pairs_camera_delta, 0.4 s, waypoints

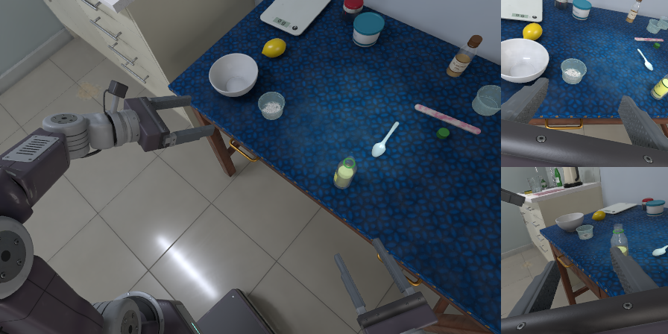R 205 164 577, -30 -76 58, 93 -38 -1, 68. L -122 -117 691, 76 -24 61, 57 71 -42, 94. Camera 774, -12 -41 -91

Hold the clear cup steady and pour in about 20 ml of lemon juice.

R: position x=+26 y=-33 z=+72 rotation rx=+0.9 ry=+1.8 rz=+6.8 | L: position x=+74 y=-37 z=+59 rotation rx=-6.0 ry=-8.6 rz=-1.1
